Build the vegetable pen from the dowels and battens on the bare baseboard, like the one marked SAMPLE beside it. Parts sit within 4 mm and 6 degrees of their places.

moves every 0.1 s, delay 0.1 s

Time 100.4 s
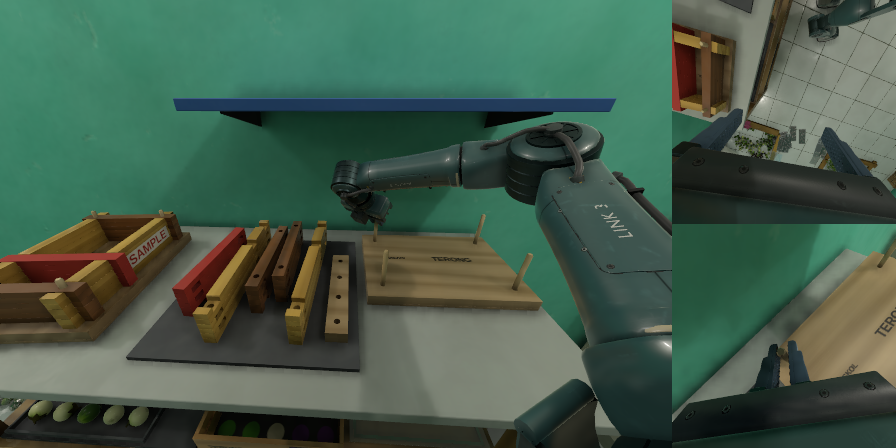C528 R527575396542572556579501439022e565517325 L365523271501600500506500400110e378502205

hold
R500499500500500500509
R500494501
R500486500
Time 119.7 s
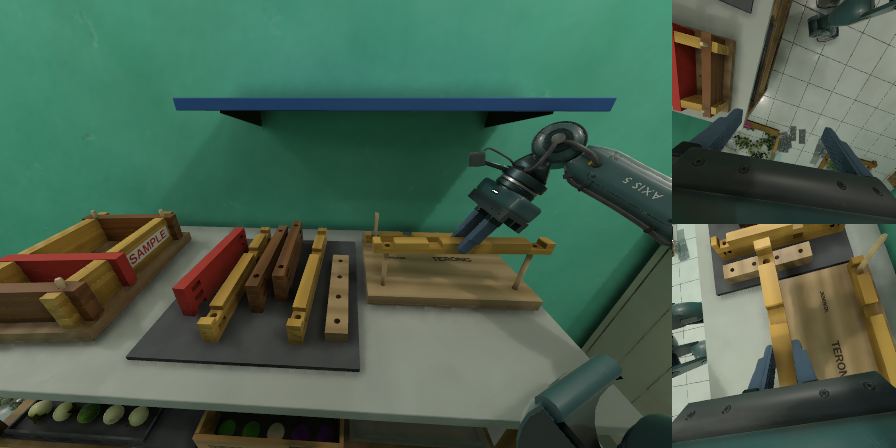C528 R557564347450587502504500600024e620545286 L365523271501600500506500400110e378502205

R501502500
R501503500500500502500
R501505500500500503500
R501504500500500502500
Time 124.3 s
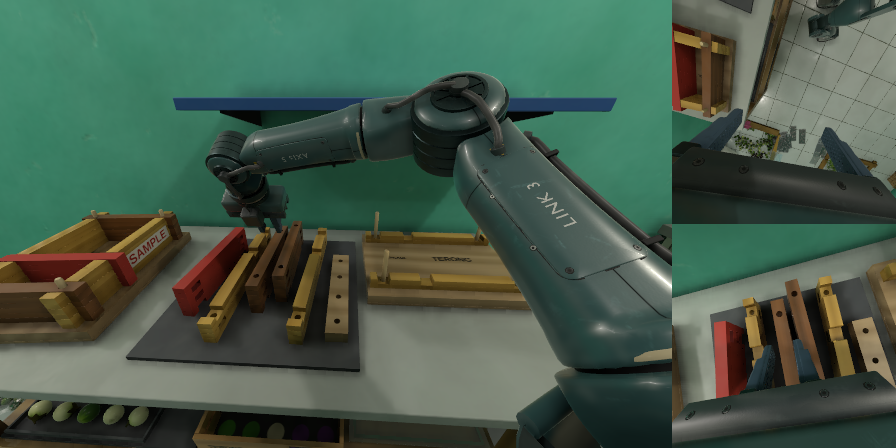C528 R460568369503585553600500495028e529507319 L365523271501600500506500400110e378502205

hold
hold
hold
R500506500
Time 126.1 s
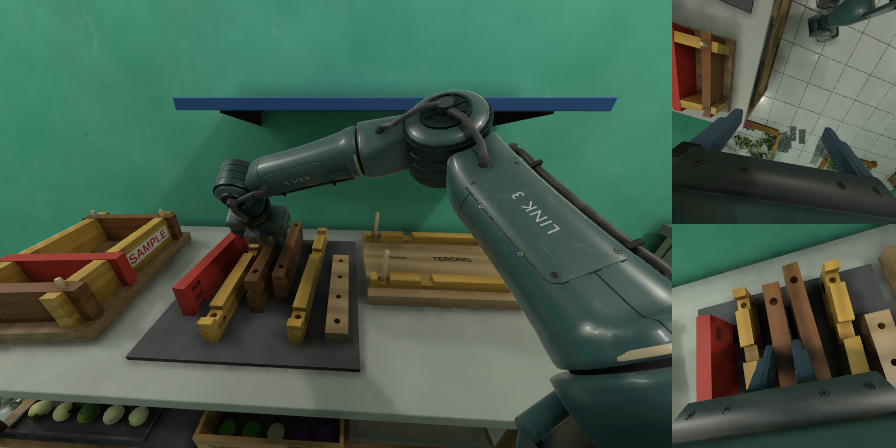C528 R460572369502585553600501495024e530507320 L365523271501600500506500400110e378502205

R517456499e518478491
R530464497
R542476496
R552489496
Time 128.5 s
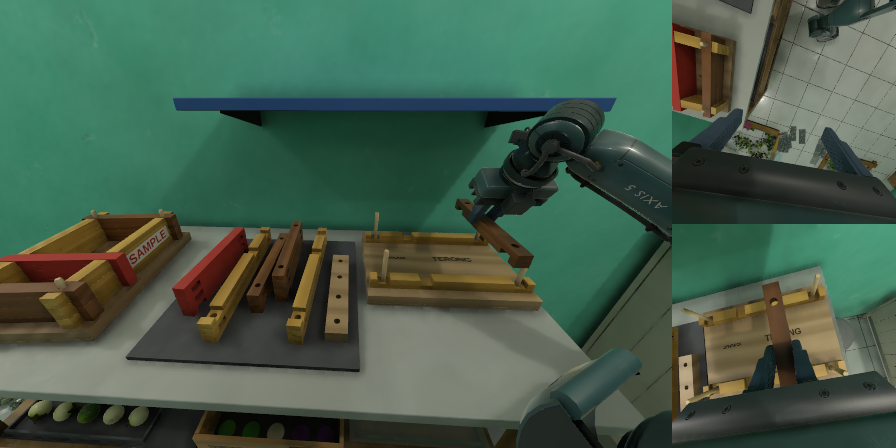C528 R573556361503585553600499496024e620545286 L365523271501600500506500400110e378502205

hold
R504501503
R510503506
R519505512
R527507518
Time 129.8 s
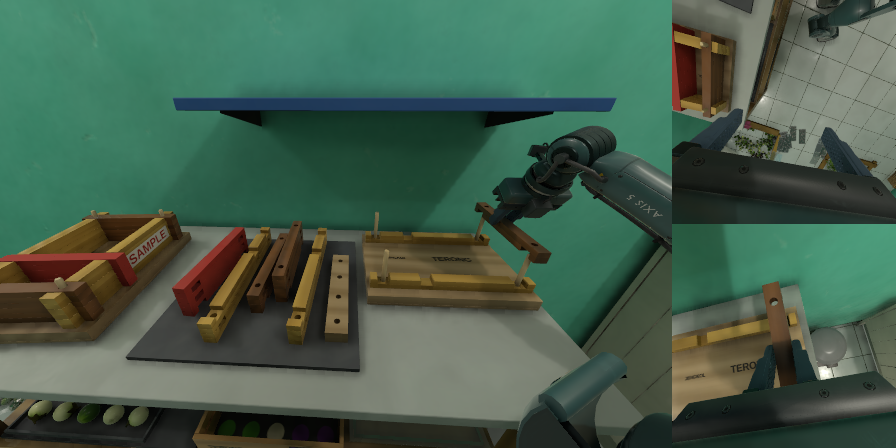C528 R595565375503585553600499496024e621549283 L365523271501600500506500400110e378502205

R500504499496500501500
R500505500497500500500
R500504501
R500504501
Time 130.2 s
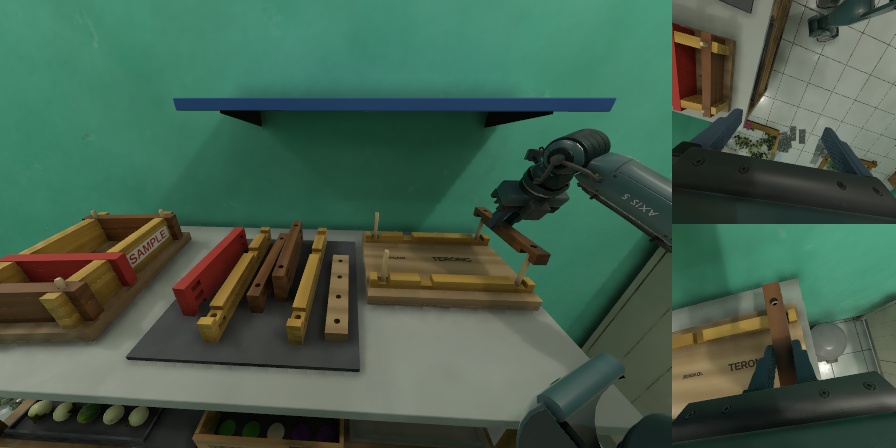C528 R595567375503587549600500496024e621548284 L365523271501600500506500400110e378502205

R500503501503500500500
R500504500505500500500
R500503500504500500500
hold
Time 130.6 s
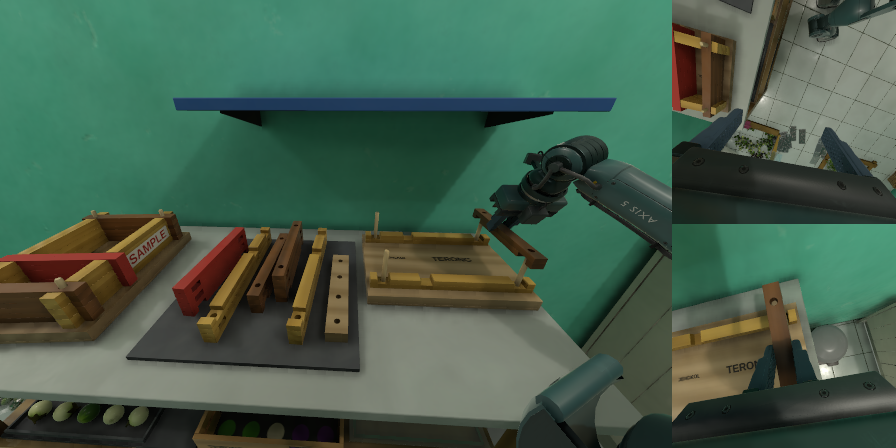C528 R595569375503585553600500496024e621551282 L365523271501600500506500400110e378502205

hold
R500506499
R501514499500501500500
R501523499e500511496
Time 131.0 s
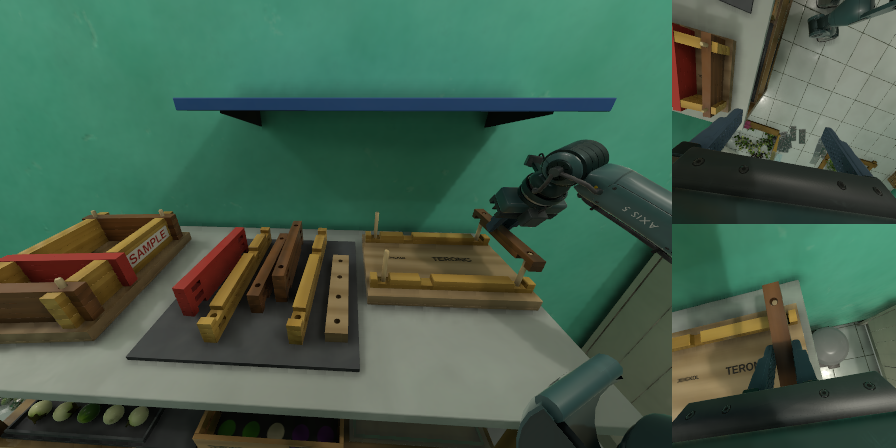C528 R595572375503584553600500495024e622552281 L365523271501600500506500400110e378502205

R500527500
R500525500
R500521500
R500517500
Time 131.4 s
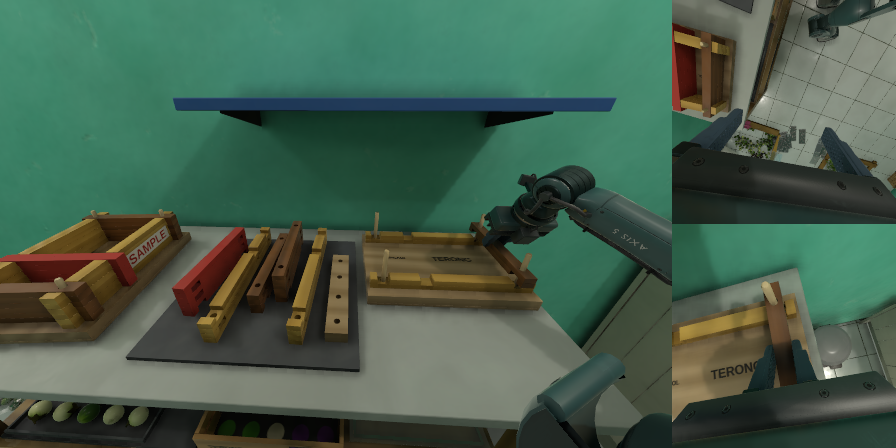C528 R595582375503584553600499495024e622555279 L365523271501600500506500400110e378502205

R500514500500499500500e502498495
R500509500
hold
hold
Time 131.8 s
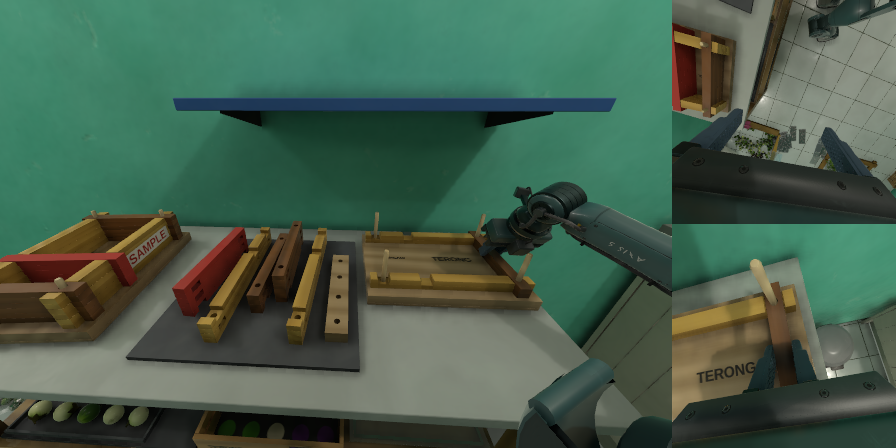C528 R595586375503584554600499496024e622555278 L365523271501600500506500400110e378502205

R500501500500500500513
hold
hold
hold
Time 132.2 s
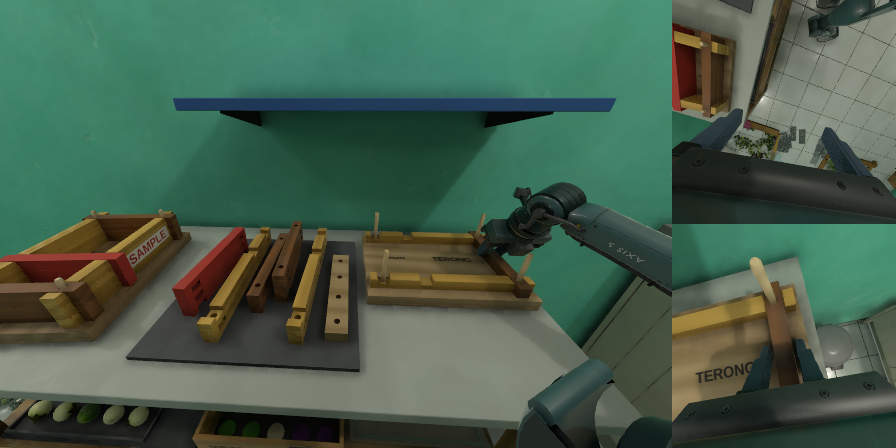C528 R595586375503584554600499496037e622555277 L365523271501600500506500400110e378502205

R500499501
R500494501
R500486500
R499473499
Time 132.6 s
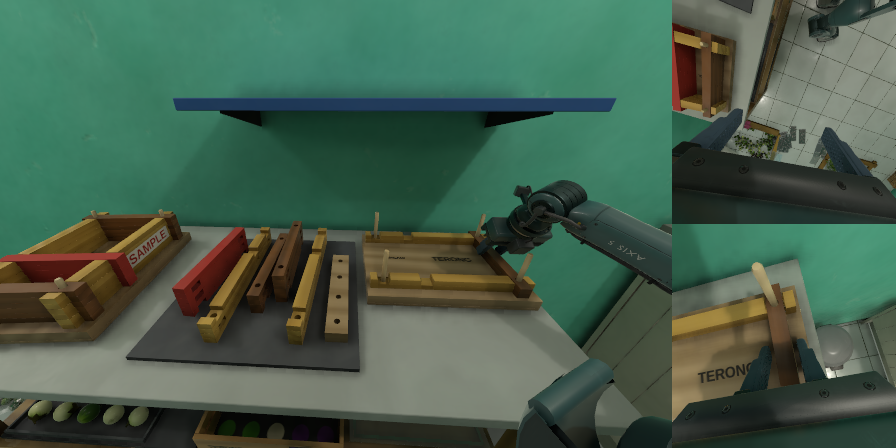C528 R595583375503584554600499496037e622554278 L365523271501600500506500400110e378502205

R497462499
R490457499
R479458499
R465468497501501500500
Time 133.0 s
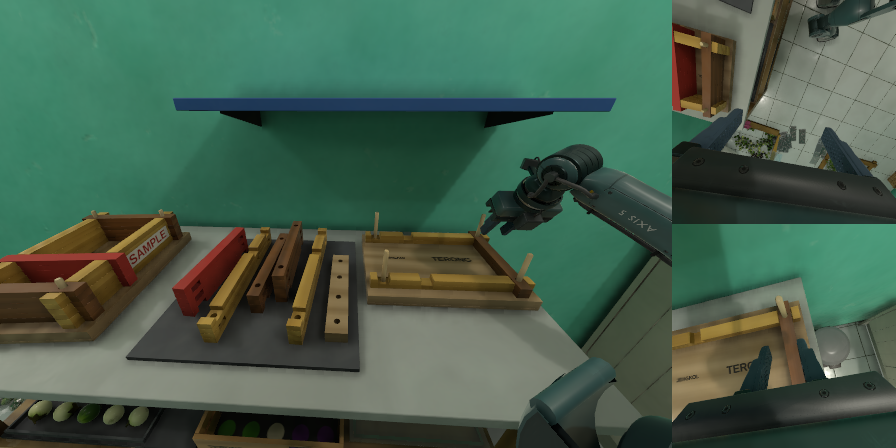C528 R590566375503584554600499496037e621548283 L365523271501600500506500400110e378502205

R454480496
R446491496501501500500
R441497496502501500500
R440500496e483470524
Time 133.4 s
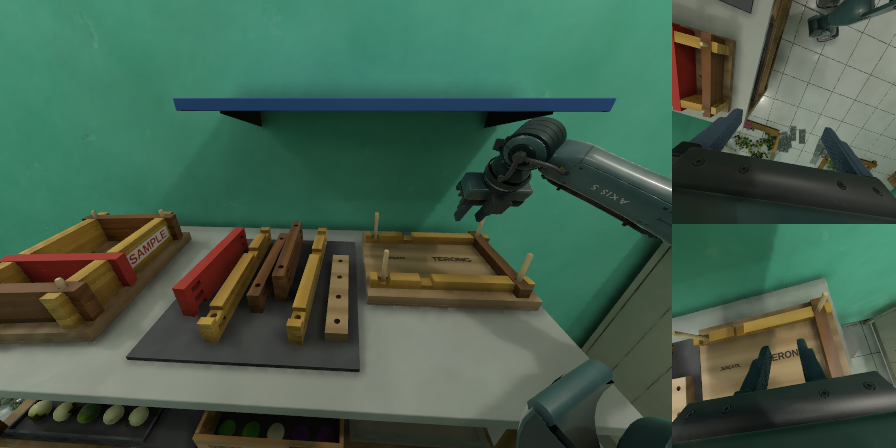C528 R567560373504583556600499494037e616539292 L365523271501600500506500400110e378502205

R440500496502500500500
R441498496502501500500
R440500495501501500500
R440500496502501500500
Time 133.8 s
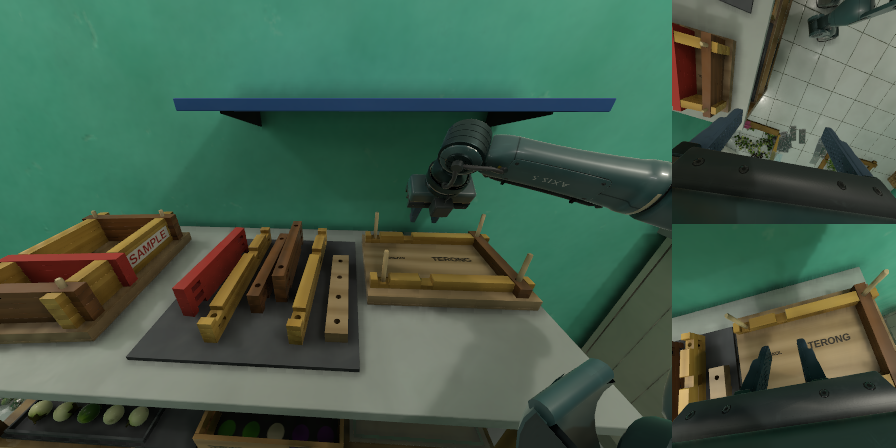C528 R541560371505582558600499493037e605524305 L365523271501600500506500400110e378502205

R440500496e458471527
R441499496502501501500e454473524
R441499496e450477522
R440499496502500500500
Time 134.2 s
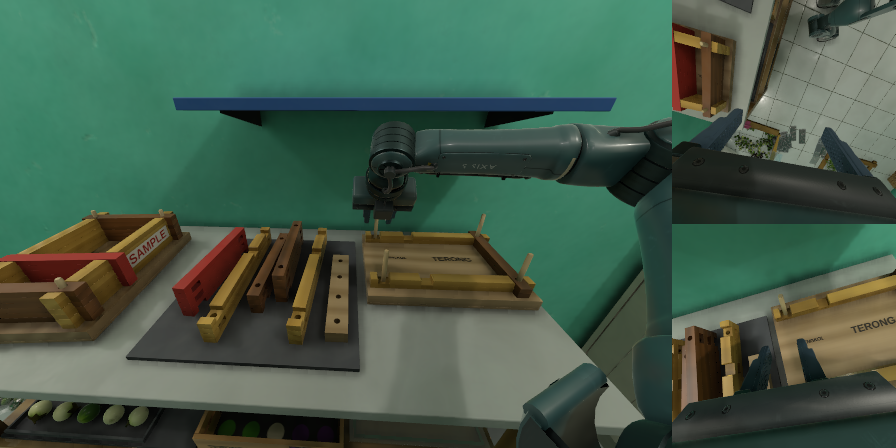C528 R514560369505580560600500491037e584512316 L365523271501600500506500400110e378502205

R439499496502500500500
R440500495502501500500
R440499495e441491509
R440499496502500500500e441493504
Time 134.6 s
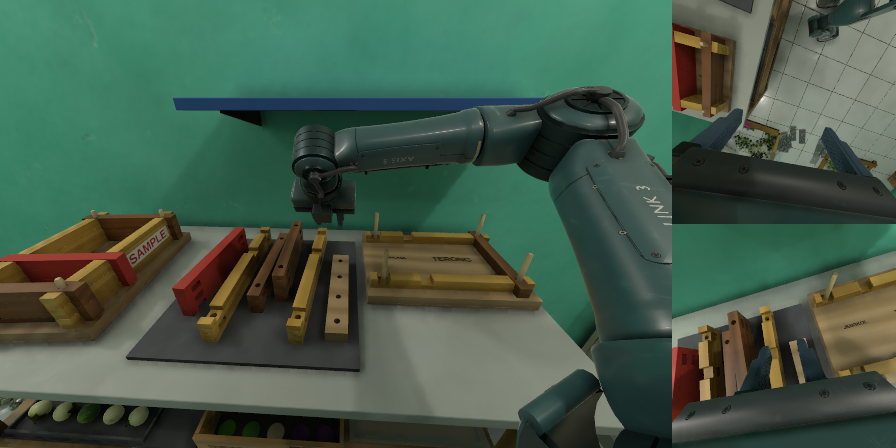C528 R487560366506579561600500490037e558508322 L365523271501600500506500400110e378502205

R440499496502500500500
R440500496502501500500
R440499496
R439499495502500501500
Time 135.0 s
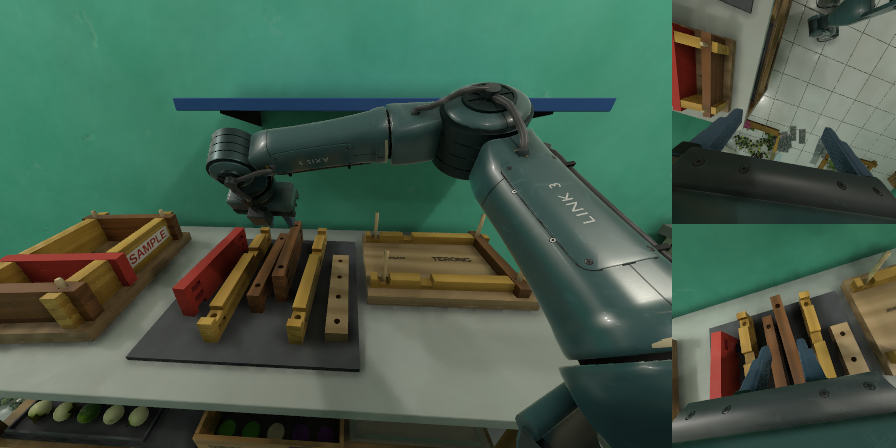C528 R461560364507577563599500489037e531509321 L365523271501600500506500400110e378502205

R440500496503500500500
R443501496
R448503497502500500500
R461511498502500501500
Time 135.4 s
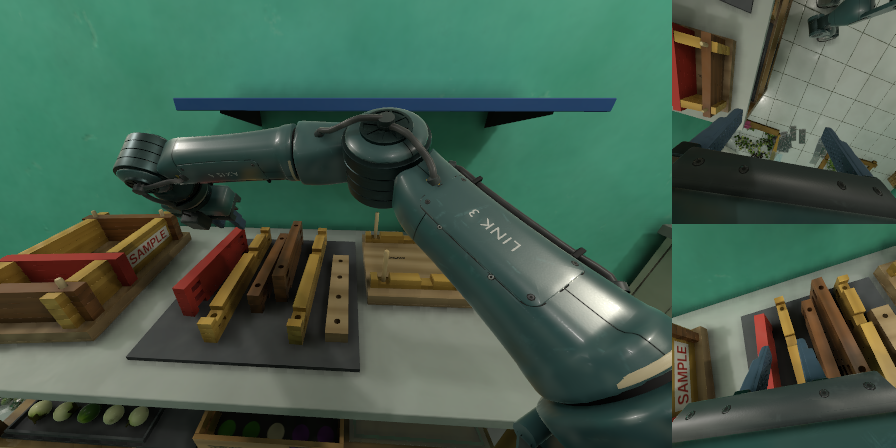C528 R434561362508575565599500488037e505516312 L365523271501600500506500400110e378502205

R475519499
R488519501
R495515501
R499508501
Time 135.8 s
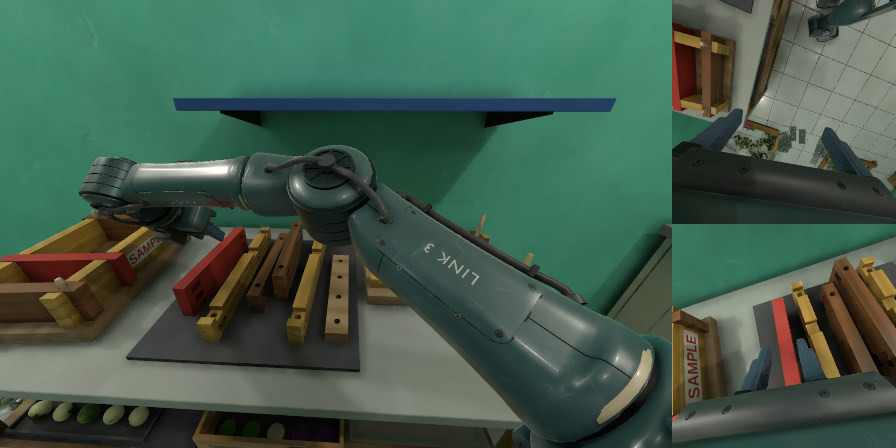C528 R429568362508575566599500488037e498523308 L365523271501600500506500400110e378502205

hold
hold
hold
R500505500
R500512500
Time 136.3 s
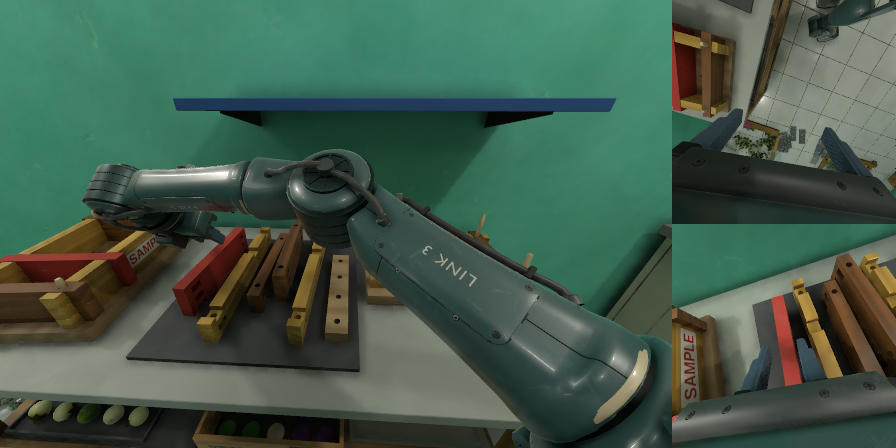C528 R429569362507575566599501488037e498523308 L365523271501600500506500400110e378502205

R501519501
R501522501
R500520500
R500514500500500500464
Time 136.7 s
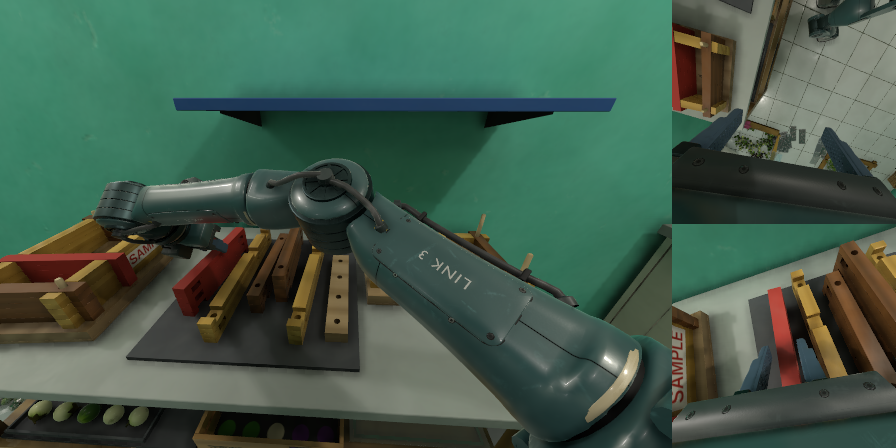C528 R429578362507575566599500488037e498527310 L365523271501600500506500400110e378502205

R500507500
R500502500
hold
R500499500
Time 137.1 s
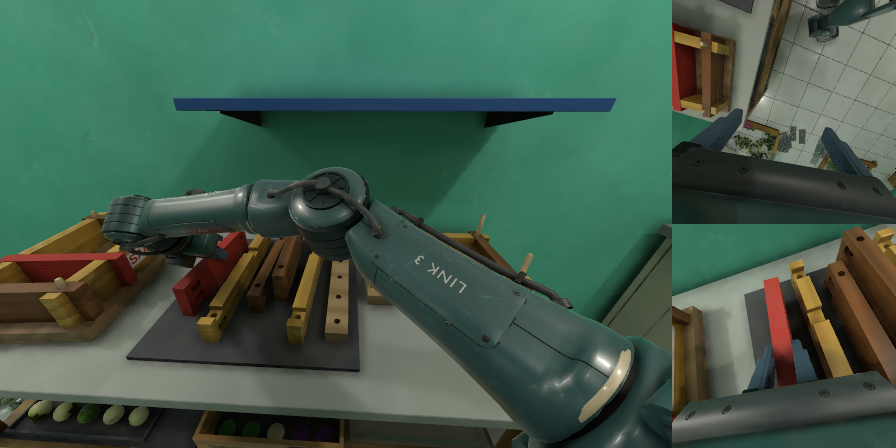C528 R429580362507575566599501488024e498528310 L365523271501600500506500400110e378502205

R500494500
R500485500
R501472500
R504462500
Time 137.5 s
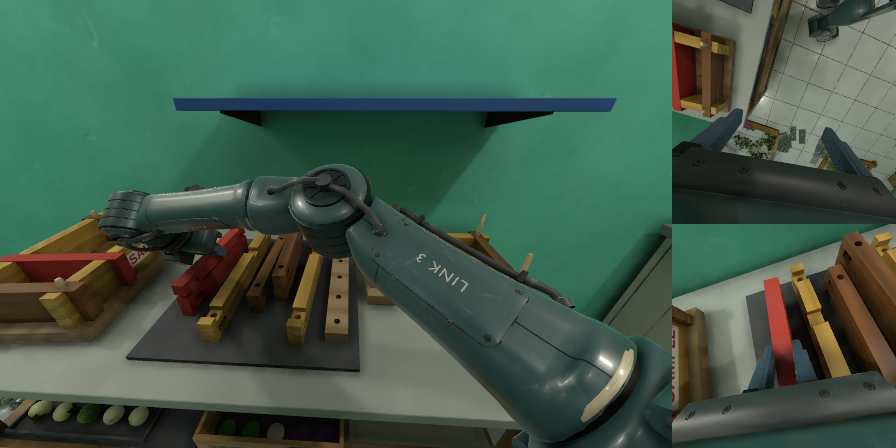C528 R429576362507575566599501488024e498525309 L365523271501600500506500400110e378502205

R513461501
R524466501
R538477503500499499500
R550488504e552474519
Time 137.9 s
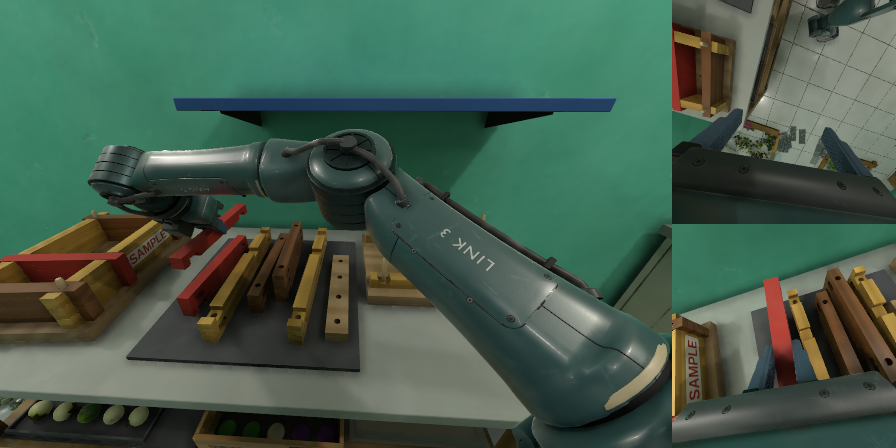C528 R436560362507575566599501489024e510514314 L365523271501600500506500400110e378502205

R558496505500499500500
R561499505
R561501505
R561502505499499499500
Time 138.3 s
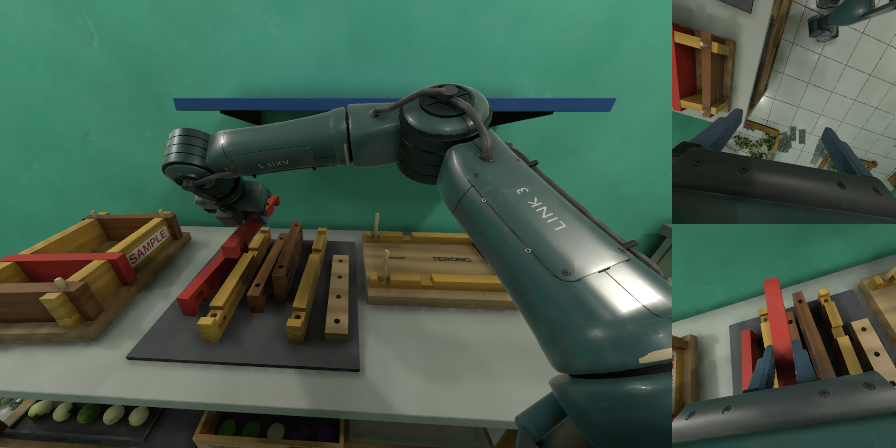C528 R461558365506574567600501491024e536507321 L365523271501600500506500400110e378502205

R561501505
R561501505500499500500e560499498
R561501505e561501493
R561501505500499500500e560507490
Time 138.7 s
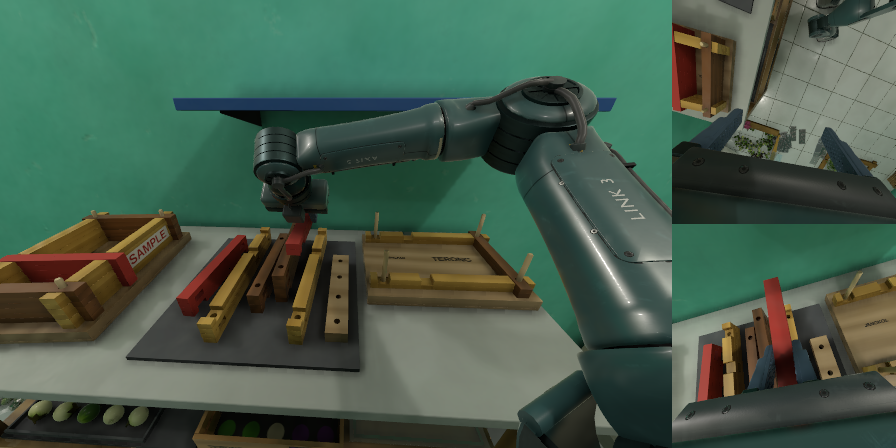C528 R488558367505574567600501493024e563506320 L365523271501600500506500400110e378502205

R560501505e559512487
R560501505500499499500e557516483
R560500505e556520479
R560500505499499500500e553523475
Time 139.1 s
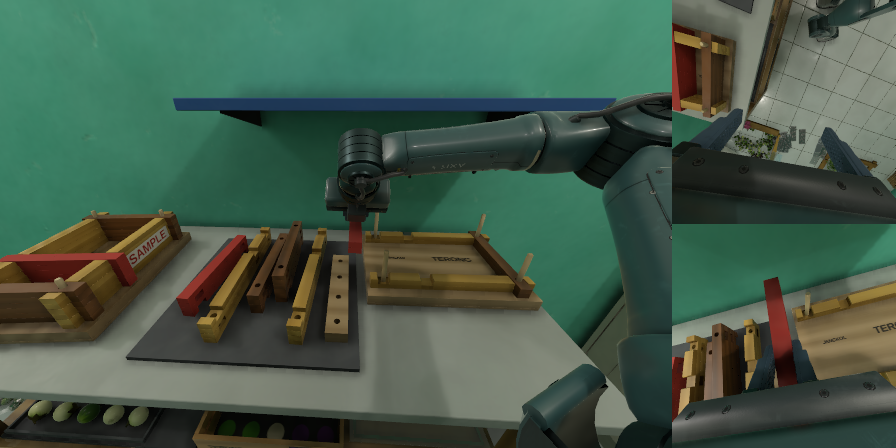C528 R515558369504574567600500494024e589513313 L365523271501600500506500400110e378502205

R558503505499499500500
R555507505500499500500
R544517504
R532527503
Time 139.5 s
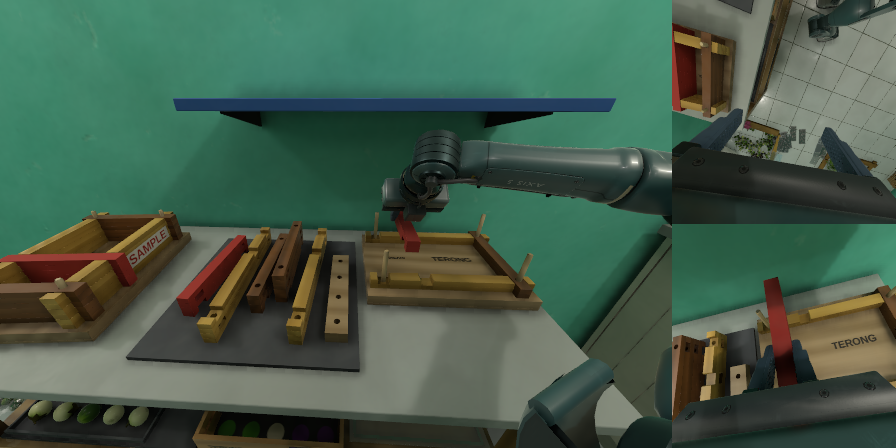C528 R541562372502574567600501496024e608527302 L365523271501600500506500400110e378502205

R518534502500500499500
R508536500
R503528500
R501518500
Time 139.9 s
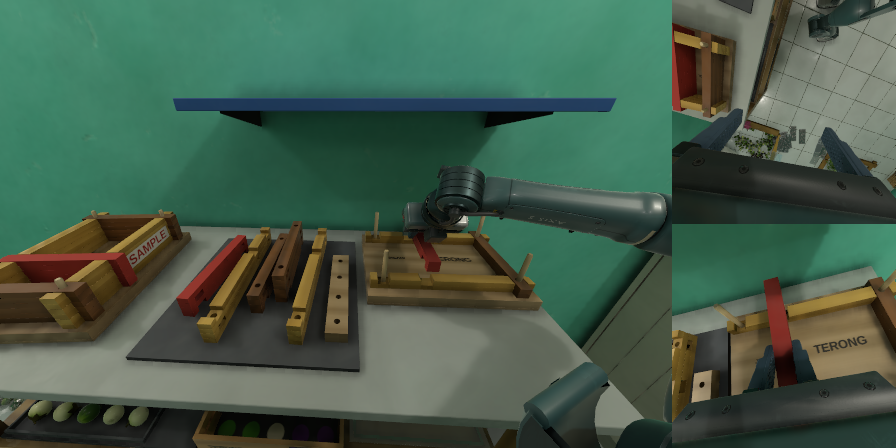C528 R547575372503574567600500496024e611534299 L365523271501600500506500400110e378502205

R500508500
hold
hold
R500501500
R500503500500501500500
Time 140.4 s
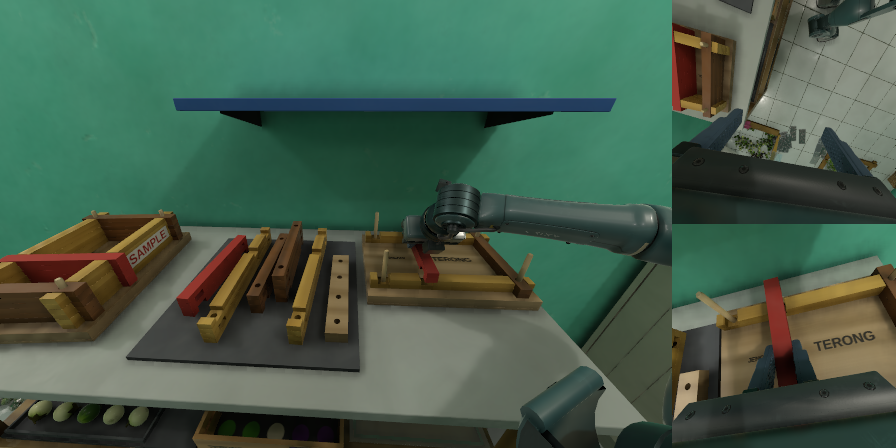C528 R547578372503574567600500496024e612535299 L365523271501600500506500400110e378502205

R500506499
R500508499
R500512500
R500514500
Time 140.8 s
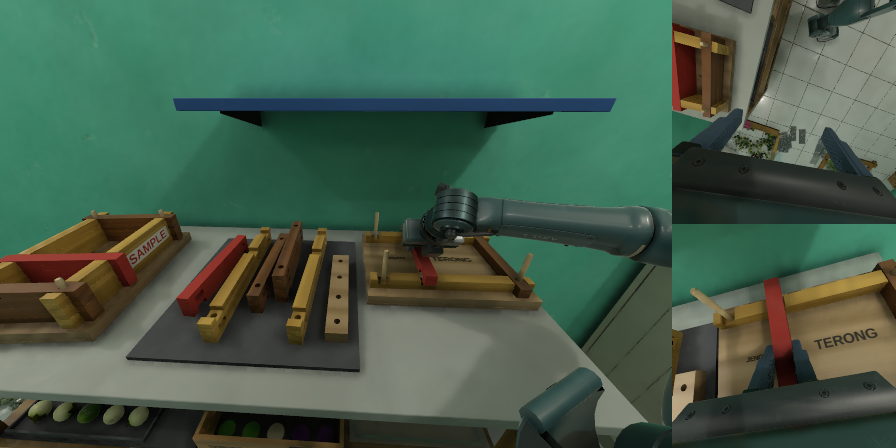C528 R547581372503574567600500495024e611535300 L365523271501600500506500400110e378502205

R500513500500499500500e501507500
R500511499e502507499
R500507500e501504500
hold
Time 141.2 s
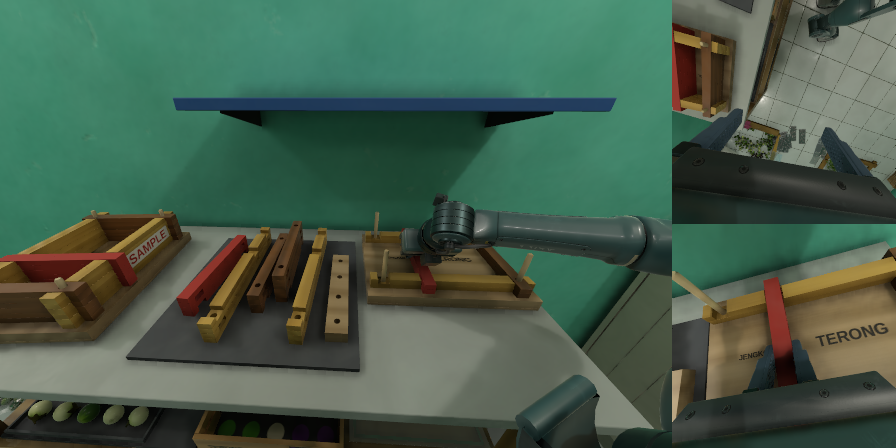C528 R547587372503574567600500496024e611537300 L365523271501600500506500400110e378502205

hold
hold
R500500500500500500513
hold
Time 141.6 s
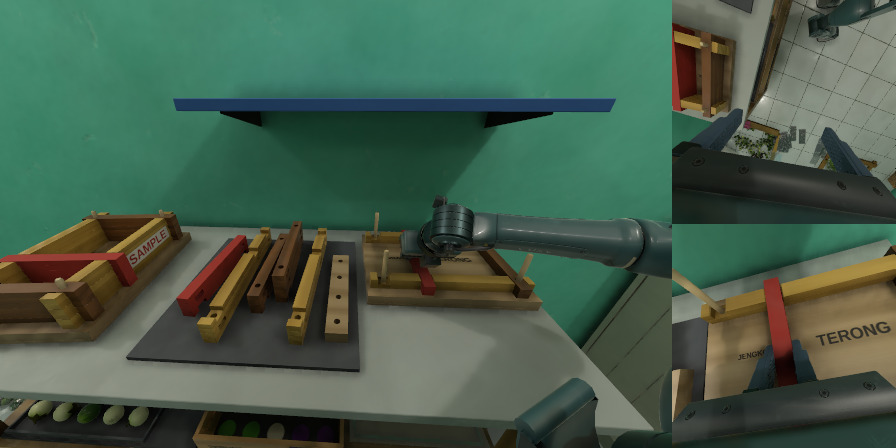C528 R547587372503574567600500496026e611538300 L365523271501600500506500400110e378502205

hold
hold
R500499500
R500494500
R500485500
